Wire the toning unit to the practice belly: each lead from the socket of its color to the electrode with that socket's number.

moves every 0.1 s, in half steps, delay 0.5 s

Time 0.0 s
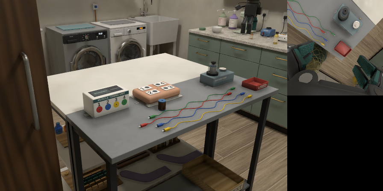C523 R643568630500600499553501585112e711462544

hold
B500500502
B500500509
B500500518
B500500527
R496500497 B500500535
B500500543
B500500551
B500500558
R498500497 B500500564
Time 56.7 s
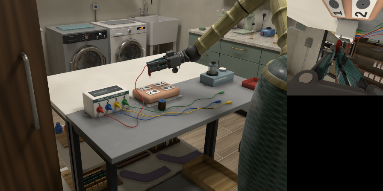C523 R509609596403518483518500402011e643517571

hold
hold
hold
hold
hold
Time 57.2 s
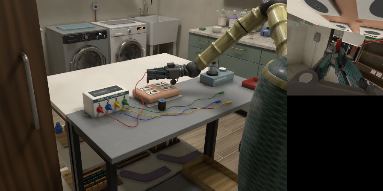C523 R509618600401507489511500401011e646529577

R498506501
R497514506
R496518509501500502500
R497516506
R498512501
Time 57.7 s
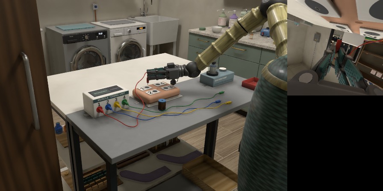C523 R509619600401508489511500401011e646529577

R499508498
R501508497
R500508500
hold
hold
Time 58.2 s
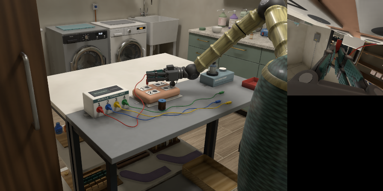C523 R508622602401507489511500401011e644533579

R499502498
hold
R499504498
R499512498499500498500
R499518498
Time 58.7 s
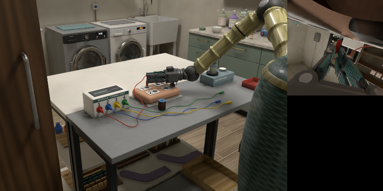C523 R508624602401507489511500401011e644534579

R499522498501500497500e486504503
R499526498500500496500
R497522499
hold
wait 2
R499506498
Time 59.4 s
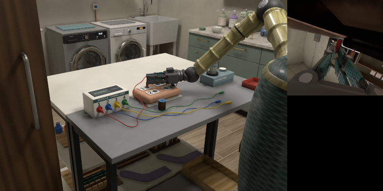C523 R508626602401507489511501401011e643535580

R499496498
R499494498
hold
hold
R501498497
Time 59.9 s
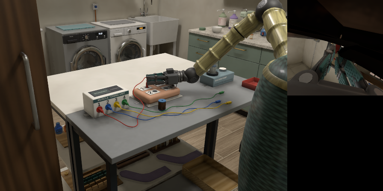C523 R508626602401507489511500401011e643535580

hold
hold
hold
R501498497500500500513
hold
hold
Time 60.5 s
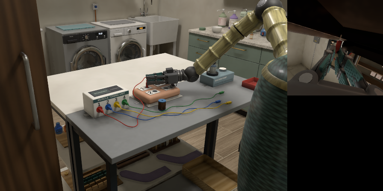C523 R508626602401509489511500401011e643534580

hold
R509494500
R536480498
R560470496501496493500
R570472490503488480500e511418455
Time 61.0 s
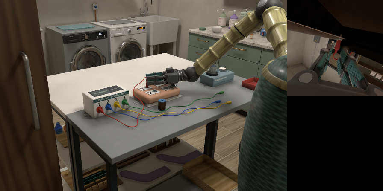C523 R508626602401508489511500401024e643534580

R567478485506482469516e477392439
R565484482508482466500e459386431
R570488477509484463500
R571490476509486463500
R572496478511488462500
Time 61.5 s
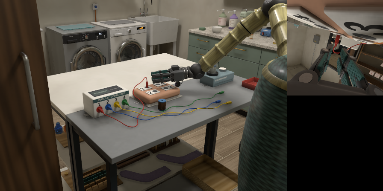C523 R521621601403518484516500401024e649524574

R574500481511488462500
R573502479511488462500
R570502477512490461500e419436422
R570506474514490460500e415444422
R571510476514490460500e417454425
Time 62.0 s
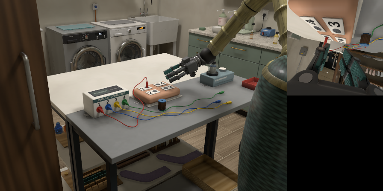C523 R538619595415546476527500404040e637498555

R572512478515490462500e418462431
R571514479515492462500
R571516479515492462500
R571518479515492462500
R571522479515492462500
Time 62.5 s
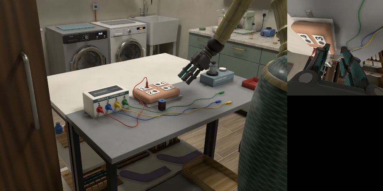C523 R558621590438575477536500407040e619482536

R570526481518492462500
R566530483518492462500
R564534483518492462500
R556536485515494466500
R542534488513496474500
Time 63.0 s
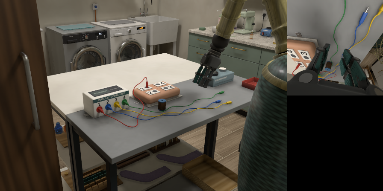C523 R577626584467593485542500409040e599476520

R528528493509496483500
R514514497504498491500
hold
hold
hold
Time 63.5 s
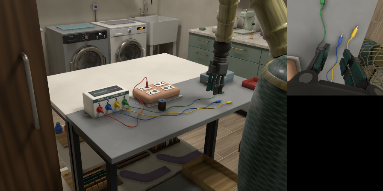C523 R594635580497600499547500412040e580479513

hold
R497518499500500500490
R497536499
R500546500
R500546500
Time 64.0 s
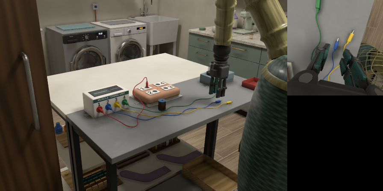C523 R595637580500600500548500412040e577481512

R499534498
R499520498
R500508500
hold
hold
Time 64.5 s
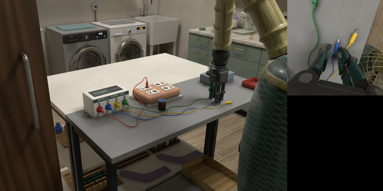C523 R594645580500600500548500412030e578484520

R501500497500498500470
hold
hold
hold
R497496499
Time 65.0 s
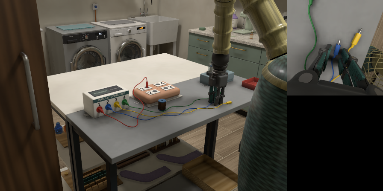C523 R594648580500600500548500412030e579486523

R489474497498502505500
R479446491495504512500
R462426482489506522500e542458456
R447420475484508529500e561456461
R435422475482510533500
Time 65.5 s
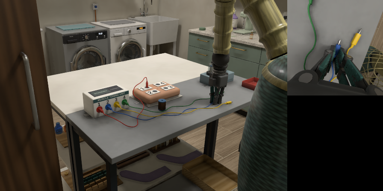C523 R594648580500600500548500413011e579485523

R430426473481510536500
R425430473482510538500
R423430472484510537500e564476483
R421432473485512538500e515486473
R417434475487512537500e476494465
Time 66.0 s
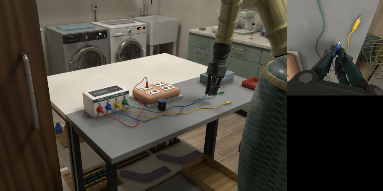C523 R581628575476597489542500409011e591475512

R414436477487512537500e455500465
R414438477487512537500e443506463
R413440480489512538500e462504473
R411444484490512540500e477502483
R409446489490514540500e483504491
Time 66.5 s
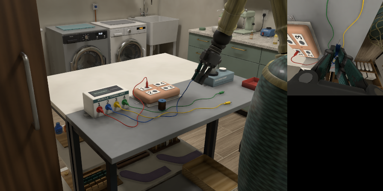C523 R562612569448583482533500406011e600469505

R406452496492514539500e501502506
R403462507494516538500e516504528
R406476521494516538500e516512553
R422508541494516538500e507532590
R441540558496518537500e500550622
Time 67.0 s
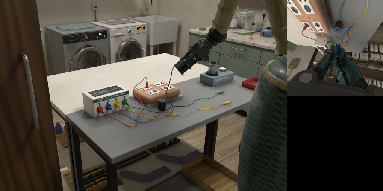C523 R537595564419557483521500402011e589470497

R470566565497522536500e499568641
R493580561499522535500e502582646
R508588551501524534500e502592639
R514590541502524529500
R512578525502520520500e520582606
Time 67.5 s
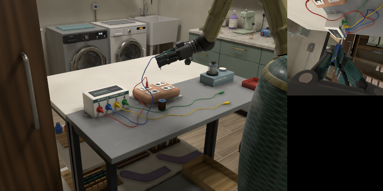C523 R517594572405530492508500400011e591476514

R507556512501514513500
R504530503501508506500
hold
hold
hold
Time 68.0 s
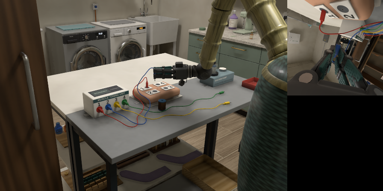C523 R517615585401503512488500401011e593498548

hold
R500500500
R499500498
hold
R499500498
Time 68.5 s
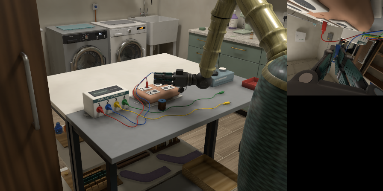C523 R518618585401500516484500401011e594502552

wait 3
R499512503
R502526508
R503532510
R501530506499500503500
R501526502
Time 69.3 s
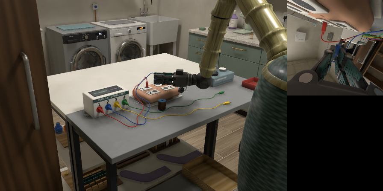C523 R518619585401500515485500401011e594502552

R500524500500500500500e488522511
R499522498e485518506
R498524497e488520511
R499526498e491520512
R499528498
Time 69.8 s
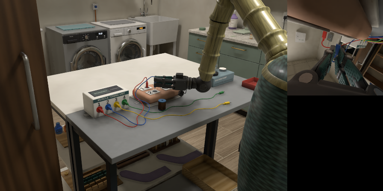C523 R518626587401499515485500401011e593510558

R499526498
hold
R498518497
R499518498
R499516498
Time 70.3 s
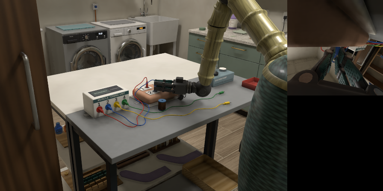C523 R518630587401497516484501401011e591514561

R499506498
R501496497
R501494497
hold
hold
R501498497
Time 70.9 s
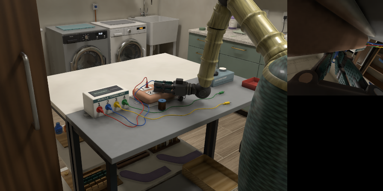C523 R518631587401497516484501401011e591515561

hold
hold
hold
R499498498
hold
hold
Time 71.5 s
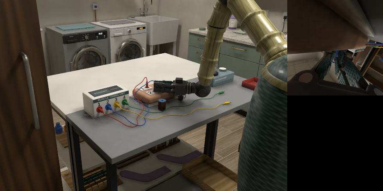C523 R518630587401499515485500401011e591513560

hold
R502498499500500500513
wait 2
R499500498
R503498498
R526486497
R547474499501498497500
R561470502498496485500e521446463
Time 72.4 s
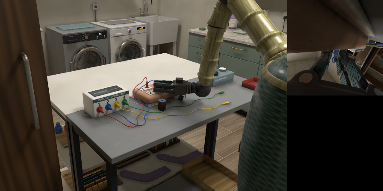C523 R518630587401499515485500401024e591513560

R561476507496492472516e502432442
R560482510496490464500e491432431
R561486514496490461500e485440433
R564488519499488462500e477450435
R564490519499488462500e470462439
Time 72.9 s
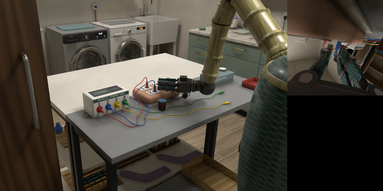C523 R527626588401504514486500401024e596507557

R563494518499488462500e464470444
R561494519499488462500e459478452
R562496520501488461500e455488457
R562500520502488462500e451496461
R562500520502488462500e447504468
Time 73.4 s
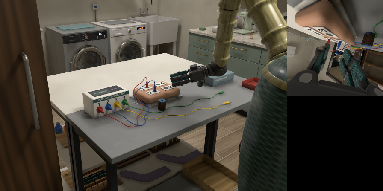C523 R544623591407537503496500400040e592492540

R562502520503486461500e446510473
R562504520504486463500e446516478
R564506519504486463500e445522483
R565508521506484462500e444526486
R563510522509482463500e446528489
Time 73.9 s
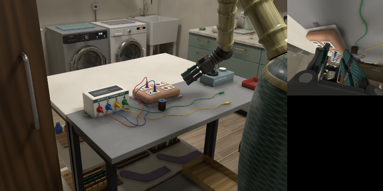C523 R561623596425566494508500400040e580489530

R562512520509482463500
R561514519510482465500
R562516520511482466500
R562518520511480466500
R561522519511478466500e452542500
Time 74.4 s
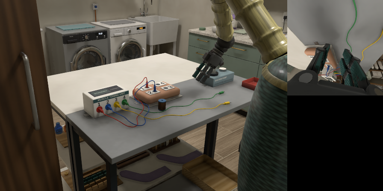C523 R580625602455589490523500403040e567495526

R558526518513476470500e455542502
R553530516512476473500e466536505
R546530513512478477500e476528507
R535528510509482483500
R524522505506488490500
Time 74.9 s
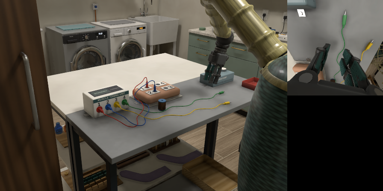C523 R595629607482598492539500408040e556503526

R511512503
R503504501502498499500
hold
hold
R502516499500500500490
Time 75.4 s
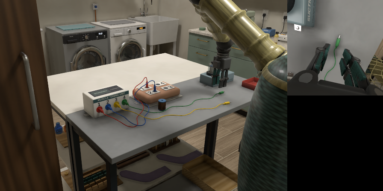C523 R606636610499600499554500416040e552510528

R502534499
R502546499
R500546500e496524521
R502534499e495520516
R499520498e499510510
